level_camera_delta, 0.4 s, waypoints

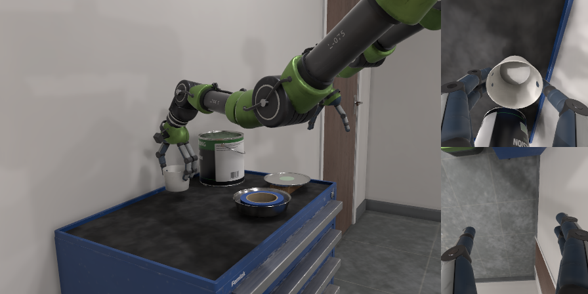R 420 257 1562, 0 100 0, -84 0 55, 126, tips 0 -75 146, 12 74 147, -12 74 147. L -137 304 1117, 0 100 0, -82 0 57, 70, tips 0 45 145, 12 -42 147, -12 -43 147. Camera 382, -1 20 98, 100 3 0

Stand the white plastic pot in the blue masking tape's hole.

R500500500500500500500 L591469449500500500485t500493500i500506500m500506500
